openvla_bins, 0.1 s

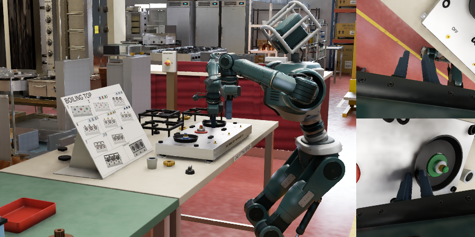R 167 25 2410, 4 84 54, 9 -54 83, 16. L 193 -12 1973, 0 98 18, -6 -18 98, 27. Base. Camera 1362, 0 -98 -18

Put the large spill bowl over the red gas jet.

128 122 127 128 128 128 37 128 128 128 128 128 128 63 128 128 128
